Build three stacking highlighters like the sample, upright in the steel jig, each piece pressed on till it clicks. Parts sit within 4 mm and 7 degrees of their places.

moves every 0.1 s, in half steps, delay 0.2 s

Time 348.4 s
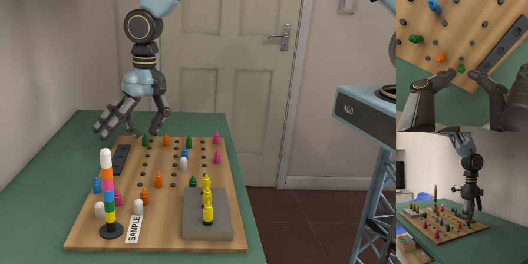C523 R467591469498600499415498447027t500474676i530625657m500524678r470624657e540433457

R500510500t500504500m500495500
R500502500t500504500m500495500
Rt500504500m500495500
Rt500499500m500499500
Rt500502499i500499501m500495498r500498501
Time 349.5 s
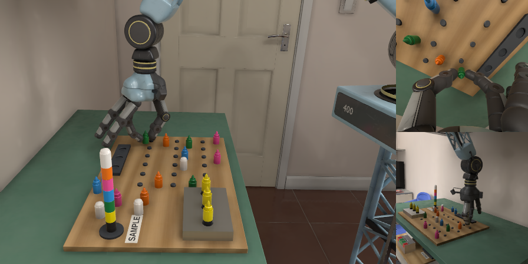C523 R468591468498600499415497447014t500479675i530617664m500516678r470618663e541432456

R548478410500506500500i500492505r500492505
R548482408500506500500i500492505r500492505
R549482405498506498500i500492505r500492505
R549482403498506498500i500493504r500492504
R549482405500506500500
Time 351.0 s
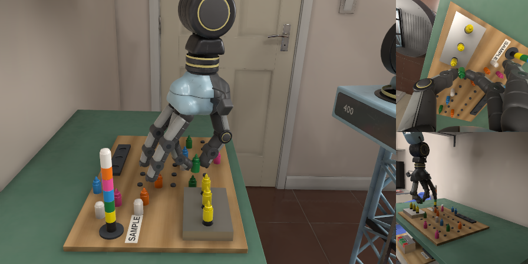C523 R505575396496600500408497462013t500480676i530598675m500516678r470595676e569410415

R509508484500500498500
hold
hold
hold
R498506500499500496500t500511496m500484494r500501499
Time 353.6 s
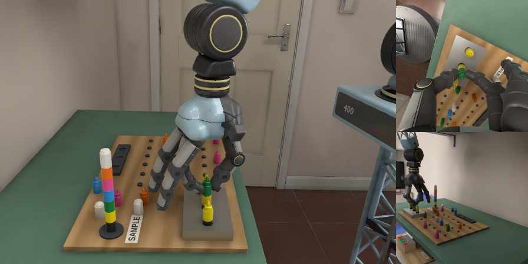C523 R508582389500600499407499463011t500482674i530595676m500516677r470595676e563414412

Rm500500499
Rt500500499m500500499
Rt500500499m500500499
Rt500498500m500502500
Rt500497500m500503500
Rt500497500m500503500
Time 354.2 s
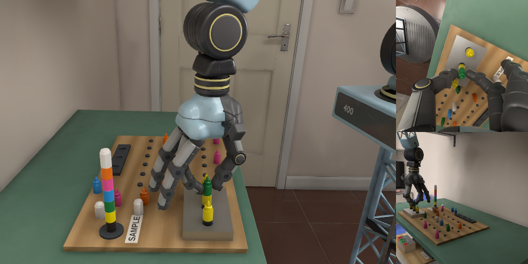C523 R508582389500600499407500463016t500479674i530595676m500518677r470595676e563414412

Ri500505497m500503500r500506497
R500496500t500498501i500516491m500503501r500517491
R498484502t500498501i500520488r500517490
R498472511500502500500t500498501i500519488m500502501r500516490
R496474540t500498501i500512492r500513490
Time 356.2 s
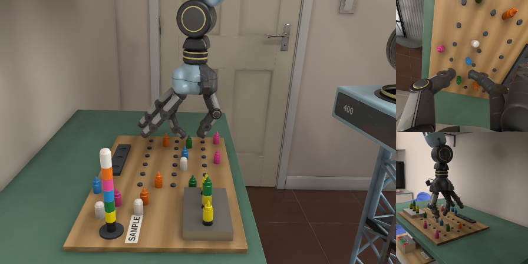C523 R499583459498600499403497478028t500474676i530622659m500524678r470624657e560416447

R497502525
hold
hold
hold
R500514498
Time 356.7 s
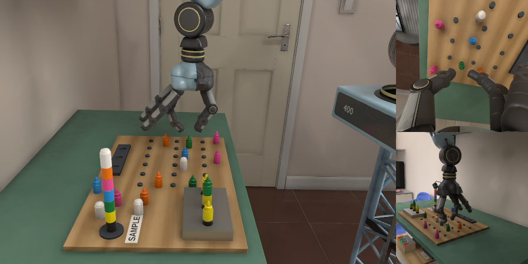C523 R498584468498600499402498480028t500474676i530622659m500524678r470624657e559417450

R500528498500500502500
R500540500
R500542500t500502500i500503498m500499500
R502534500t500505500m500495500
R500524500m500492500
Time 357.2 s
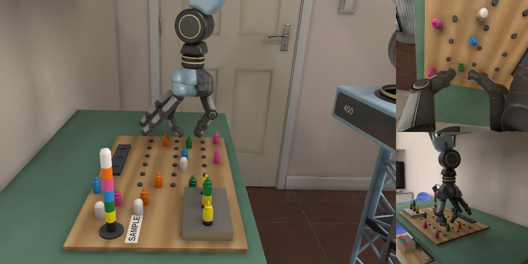C523 R498590468497600500402497480028t500474676i530622659m500524678r470624657e553421452

Rt500505500m500495500
R500504500t500505500m500495500
Rt500502500m500496500
Rt500502499i500499501m500495498r500499501
Rt500504498i500494505m500491496r500494505
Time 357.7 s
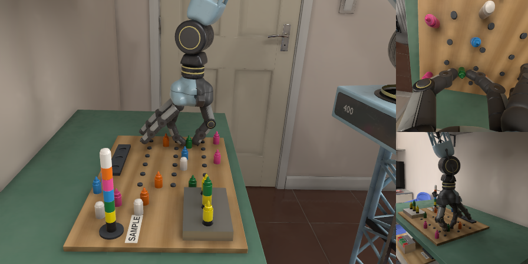C523 R498594468497600500402497480016t500479676i530625657m500518678r470624657e551423452

R500496500t500507497i500493506m500488495r500493506
R501480496i500492506r500492506
R502462489t500508497i500492506r500492506
R506454464500504500500i500492506r500492506
R508454435500508500500i500492505r500492505
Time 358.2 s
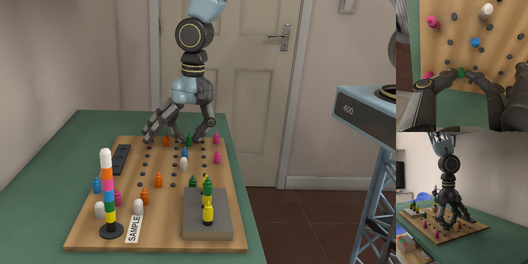C523 R498591467497600500402497480014t500480676i530616664m500517677r470616664e554420451

R511464412500510500500i500492505r500492505
R515474401500510500500i500492505r500492505
R517482398500512498500i500492505r500492505
R516484396500512498500i500492505r500492505
R516484396500512500500i500492504r500493504
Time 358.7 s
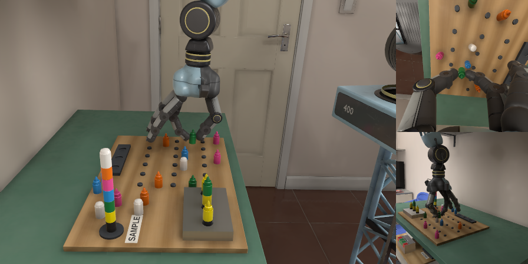C523 R501582447496600500401496488014t500480675i530605671m500517677r470605671e561414439

R516484396498510500500
R516484396498510500500
R514484397498512500500i500497501
R517486398500512500500
R516488406500510500500
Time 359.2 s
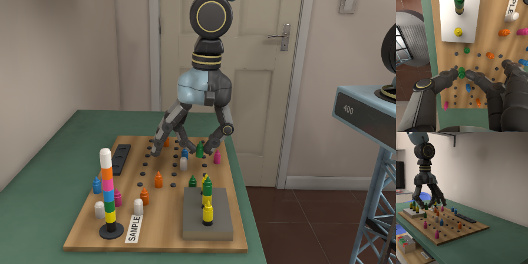C523 R505578420496600500400496498014t500480675i530596676m500517677r470597676e567411424

R511492428498508500500
R506496452498506498500
R503498477
hold
hold
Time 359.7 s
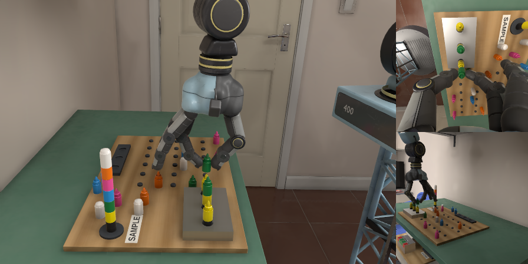C523 R508576401497600501400497506014t500480675i530594676m500517677r470597676e571410413

hold
R498508502500500498500t500509497i500501500m500487495
R498514502499500494500t500513495i500502499m500481492
R497518503t500514495i500501500m500480492
R498518500
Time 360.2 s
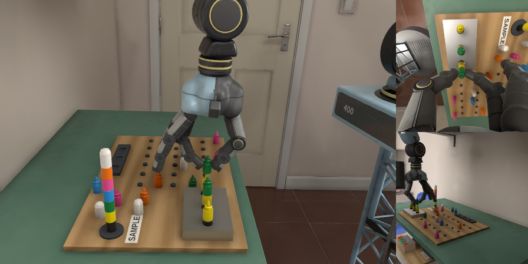C523 R508577401499600500400499506013t500480675i530595676m500517677r470597676e569410413

R502514500i500499500
R500510500
R500506500
hold
hold
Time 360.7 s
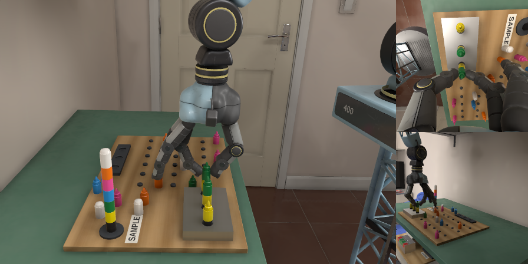C523 R508581401499600500400499506013t500481675i530594676m500517677r470597676e566412413

hold
R500508502t500517493i500502500m500474488
R500516500t500527487i500503499m500460477r500501499
R500520500t500531483i500501500m500454471r500500499
R500522500t500531483m500454471r500499500
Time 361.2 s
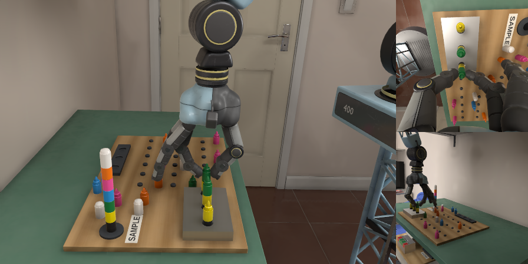C523 R508582401499600500400499506012t500481675i530596676m500516677r470597676e565413412

Ri500498501r500498501
hold
hold
R500508500
R500500500t500523489m500463480
R500500500t500508497m500486495
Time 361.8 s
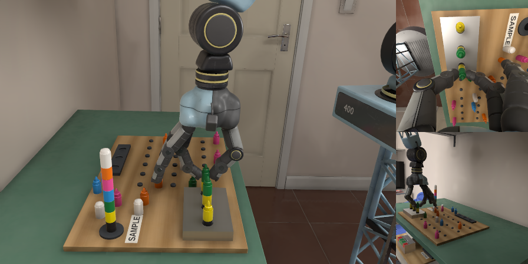C523 R508582401499600500400499506011t500482674i530595676m500516676r470595676e565413412

Rt500500499m500499500
Rt500500499m500501500
Rt500500499
R500500500
Rt500498500m500501500
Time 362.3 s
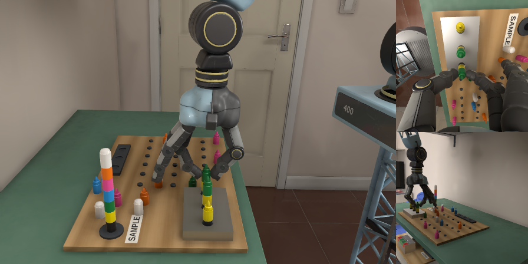C523 R508582401499600500400499506016t500480674i530595676m500519677r470595676e565413412

Rt500497500m500502499
Rt500497500m500502499
Rm500502500
R500496500t500498501i500514492m500503501r500514492
R500480502t500498501i500519489m500503501r500519489
R497462505t500497501i500523485r500520488
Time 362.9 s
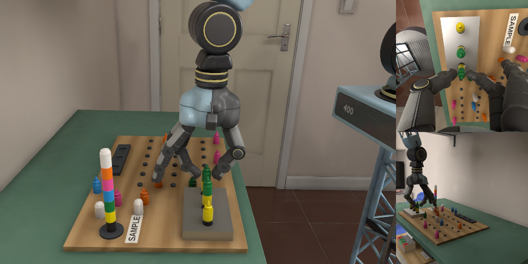C523 R508582401499600500400499506021t500477674i530595676m500521676r470595676e565413412

R491458516t500498501i500517488m500502501r500517488
R482472529500500502500t500498501i500511491r500512491
R475508544i500506495
R470538550500500502500i500504497r500504497
R476550540500500502500
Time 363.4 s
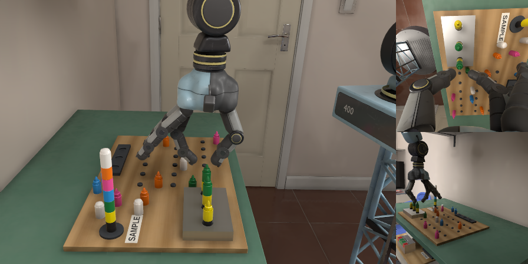C523 R505575405498600500400498506027t500474675i530622659m500524678r470622659e569410416

R486540521
R497522507r500501498
Rr500502498
Rr500503497
Rr500505496
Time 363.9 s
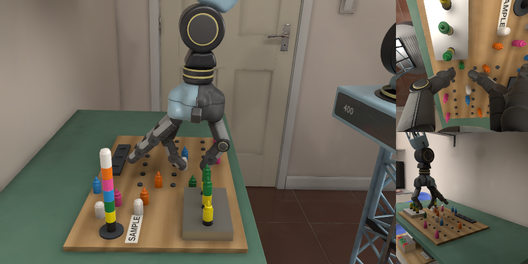C523 R501584412498600500400498506028t500473676i530625657m500524678r470622659e560415417

R500502500
R500514500r500502498
R500528500502500500500
R500540500
R500542500t500501500m500498500
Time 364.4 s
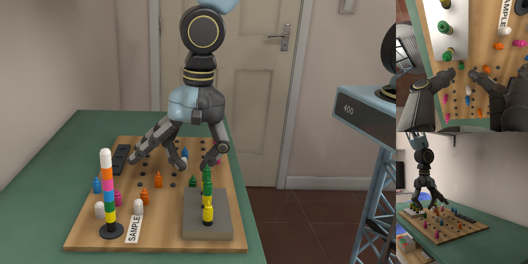C523 R501586412497600500400497506028t500473676i530625657m500524678r470625657e558416416

R500534500t500505500m500495500
R500522500t500508500m500495500
R500510500t500505500m500495500
Rt500505500m500495500
Rt500501500m500499500
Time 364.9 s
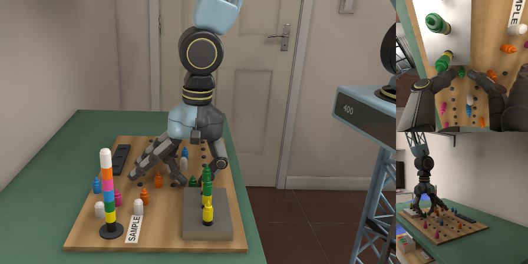C523 R501594412498600501400498506019t500478676i530625657m500520678r470624657e551420415

Rt500503499i500499501m500495498r500498501
Rt500505498i500495504m500491496r500493506
R500496500t500507497i500491508m500488495r500493506
R500476500m500490496r500492506
R499448496t500507497i500492506m500489496r500492506
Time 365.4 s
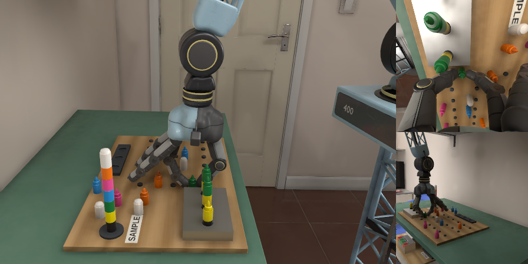C523 R501594412498600501400497506014t500480676i530622660m500517678r470621660e552420415

R493420487t500507498i500492506r500492506
R488406474500500502500i500492506r500492505
R485414448i500492505r500492505
R488436427i500495503r500492505
R500466406i500498501r500492505
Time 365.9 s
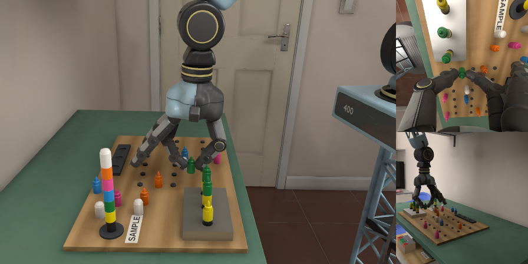C523 R500577409496600501400496506013t500481675i530610669m500517677r470609669e567411415

R518490396i500497502r500492504
R539506397
R550516409
R542524438498500500500r500496501
R527528465
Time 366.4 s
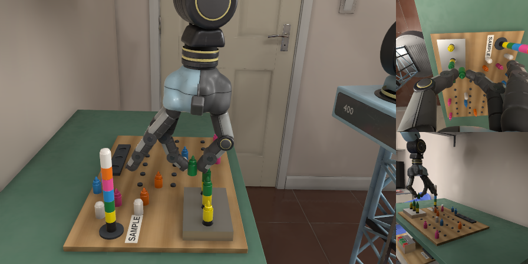C523 R502571386497600501400496506013t500481675i530604672m500517677r470598675e572410407

R511520485
hold
R500500500
hold
Rt500509497i500501499m500487496r500502500
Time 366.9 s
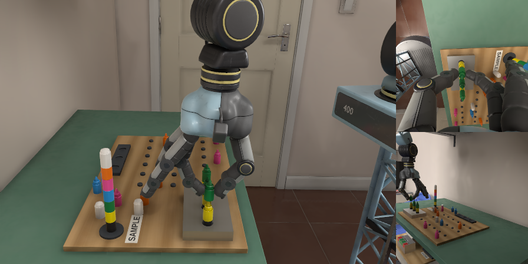C523 R509576377496600501400496506013t500481675i530603673m500517677r470594676e572412401

R498506502t500513495m500481493
R498512502500498498500m500480492r500501500
R498518502t500514494i500498501m500479491r500499500
R500518500i500497502
R502516500
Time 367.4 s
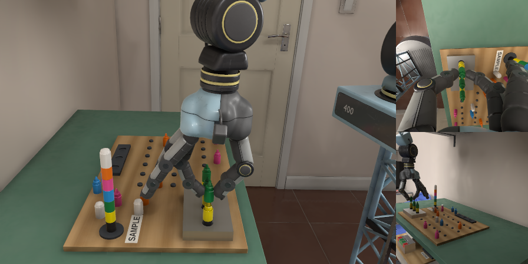C523 R508578377497600500400497505012t500481675i530604673m500517678r470596676e569413401

R500512500
hold
Ri500501499
hold
hold
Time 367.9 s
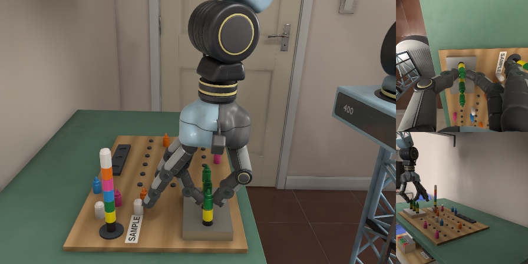C523 R508581377497600500400497505012t500482675i530601674m500517678r470595676e567414400

R500508500t500517493i500499500m500474488r500501500
R500516500t500527486i500499500m500460477r500503499
R500520500t500532483i500498501m500453471r500501500
R502522500i500497501m500453471
R502522500i500496502r500498501
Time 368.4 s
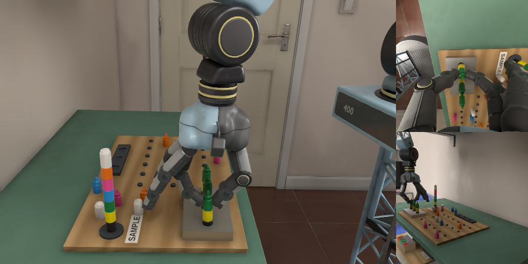C523 R508582377497600500400497505011t500483674i530600674m500517677r470597675e566415400

Rm500453470
R500520502500500498500i500497501
hold
hold
hold
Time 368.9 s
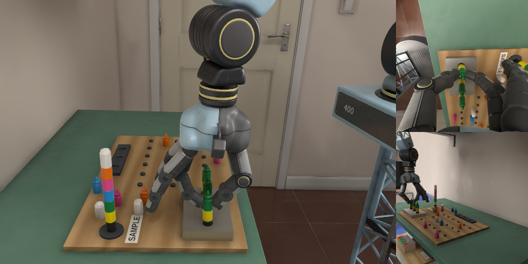C523 R508582377497600500400497505010t500483674i530595676m500517676r470595676e566415400

R500508500
R500498502t500523489m500463480
Rt500508497m500486495
R502500502t500500499m500499500
R500500500m500500499
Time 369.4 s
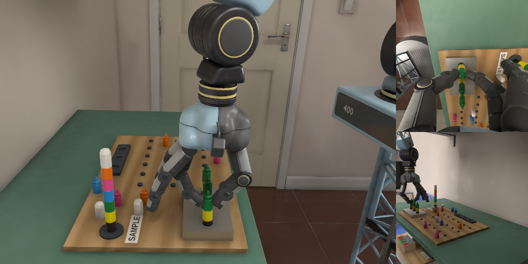C523 R508582377497600500400497505011t500483674i530595676m500517677r470595676e566415400

Rt500500499m500500499
Rt500500499
Rt500498500m500501500
Rt500496500m500503500
hold
Ri500502499r500502499
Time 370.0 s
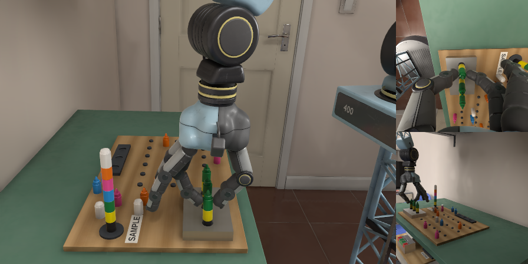C523 R508582377498600500400498505016t500480674i530595676m500520677r470595676e566414400

R500496500t500498501i500515492m500502501r500515492
R500480500t500497501i500520489m500502501r500517491
R497460505i500520488r500516490
R491448523t500497501i500516489r500515489
R478448542i500511491r500513490
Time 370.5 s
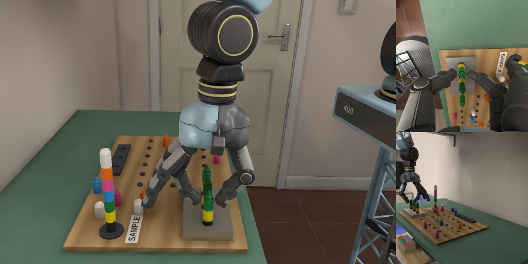C523 R508580377498600500400498505024t500476675i530606670m500523677r470607670e567414401

R460468562r500510492
R444490573i500503497m500501500
R430508575i500503497
R423516570i500503497r500503497
R419520563i500503497
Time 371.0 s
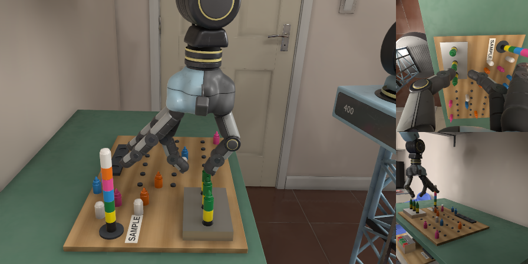C523 R501571389498600500400498505027t500474676i530620661m500524678r470623659e571411409

R416522557i500503497
R411520552i500503497
R408520549i500503497e437538522
R407520545i500503497e437540522
R408522540i500503497e439542519
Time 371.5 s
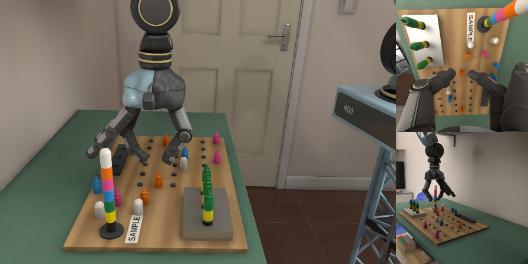C523 R479575405498600500400498505028t500474676i530618663m500524678r470622659e555418414

R412522539i500504496e442544517
R418524538e446544516
R439522532i500506495e458534515
R464520522
R486510511
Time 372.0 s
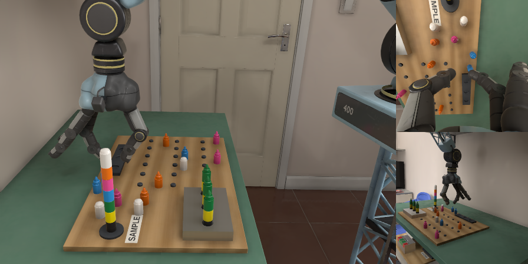C523 R454582417498600500400498505028t500474676i530615665m500524678r470622659e536432420

R497504505i500505496
Ri500505496
Ri500505496
R500502500i500504496
R500514500500502502500i500503497
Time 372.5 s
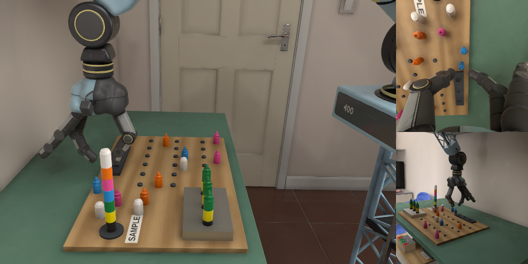C523 R451584419498600500400498505028t500474676i530621660m500524678r470622659e535433421

R500528500
R502540500
R500542500t500501500m500499500r500503498
R500536500t500504500m500495500
R500522500502500502500t500508500m500492500
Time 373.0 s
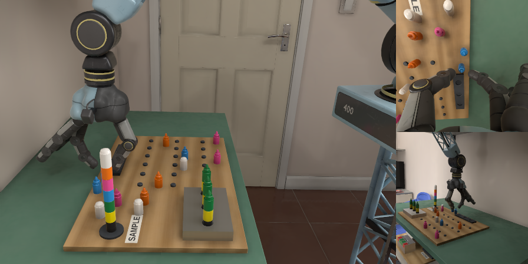C523 R451590419497600500400497506028t500474676i530624657m500524678r470622659e531437420

R500510500t500501500m500499500
R500504500500500500500t500504499i500497502m500495498r500498502
R500500500t500501500i500501500m500498500r500501500
Rt500504501m500496501
Rt500499500i500502499m500501500
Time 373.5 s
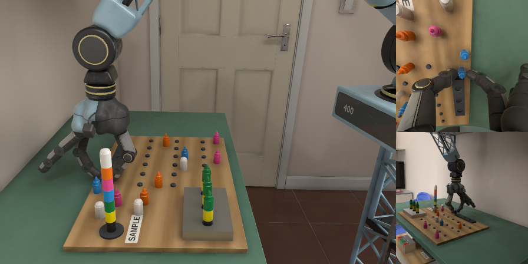C523 R451594419497600501400497506019t500478675i530624658m500520677r470624657e529439420

R502498500t500502499i500498502m500496498r500498501
R506482499t500505497i500493506m500492496r500495504
R515464495t500506497i500493506m500490496r500492507
R544450486t500507498i500492506r500492506
R573450476i500492506m500491497r500494504
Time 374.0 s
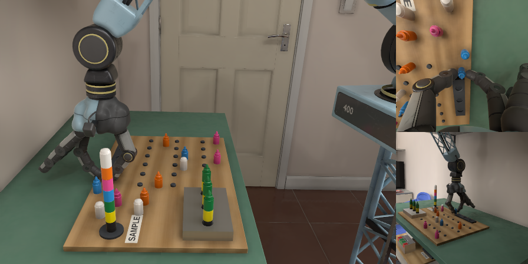C523 R452593419497600501400497506015t500479675i530622659m500517677r470620661e530438420

R594454469i500492506r500495504
R601458468i500492505r500493504
R603462467i500492505r500493504
R605464467i500492505
R605464467i500492505r500494503
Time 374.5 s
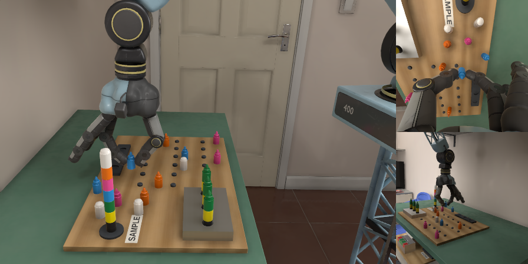C523 R473580412496600501400496506014t500480675i530609669m500517677r470607670e551420416

R603464467i500492504r500494503
R600466468
R592472472t500505498i500496502r500495502
R569486479i500496502r500496502
R546498486
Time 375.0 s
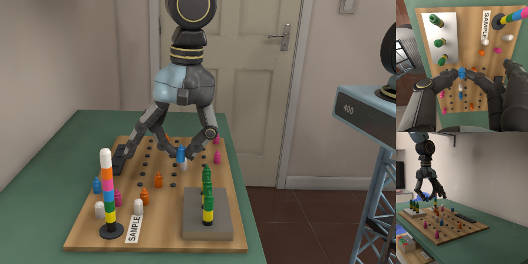C523 R497572404496600501400496506014t500480675i530598675m500517677r470600674e569410415

R521504493
hold
hold
hold
R500506500t500507498i500501499m500488496
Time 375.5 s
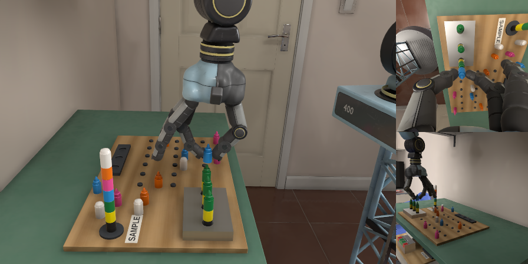C523 R508570401496600501400496506014t500480675i530595676m500517677r470596676e576407414

R500514500498498498500t500512496m500481493
R498518500t500512495m500481492
R498518500500500500500t500513495i500499500m500481492
R500514498r500499500
R502512498m500480492
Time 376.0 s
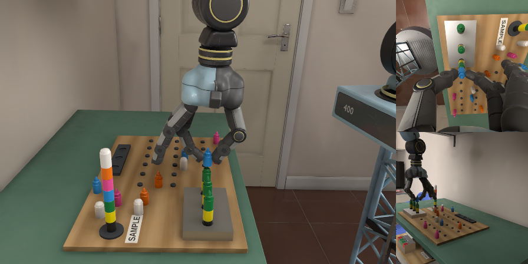C523 R508573401497600500400497506013t500481675i530596676m500516677r470596676e573409414

hold
R500502502
hold
R500500500
Rt500516494i500502499m500475489r500502499
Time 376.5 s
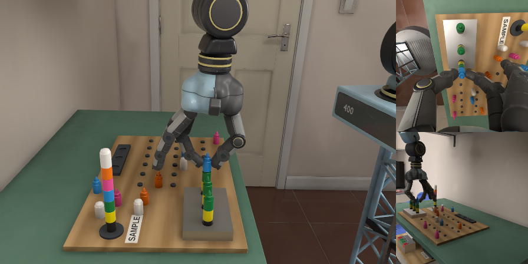C523 R508575401497600500400497506012t500481675i530594676m500516677r470594676e571409413

R500508500t500526487i500504499m500461478r500503499
R500514500t500531483i500502499m500455471r500502499
R500518500t500532483m500455471r500499500
R502520500t500531484i500498501m500454471
R502520500m500454471
hold
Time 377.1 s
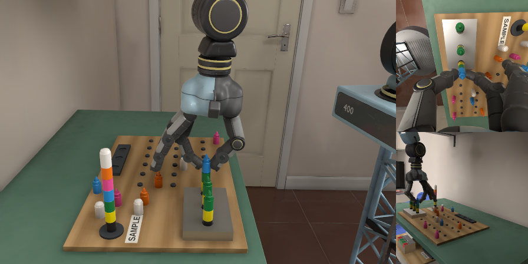C523 R508577401497600500400497506011t500482674i530596675m500516676r470596676e570410413

hold
R502518502
R502516502
R502508502
R502500500t500523489i500499500m500464480
